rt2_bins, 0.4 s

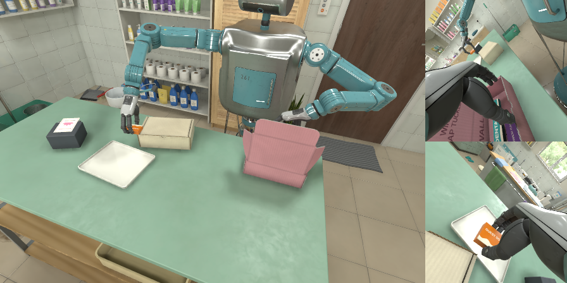R 575 -400 909, 8 2 -100, 98 19 8, 42, tips 15 14 124, 21 70 125, 4 71 126. L 350 194 913, 3 -14 -99, -17 98 -14, 82, tips 15 2 125, 21 -95 125, 5 -95 125. Base. Camera 1164 182 1465, -73 -27 -63, -37 93 3

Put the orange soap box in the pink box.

0 68 204 131 129 121 183 183 128 128 128 128 128 128 128 128 128 128 128 128 128 128 128 36 128 128 128 128 128 128 128 128 128 128 128 128
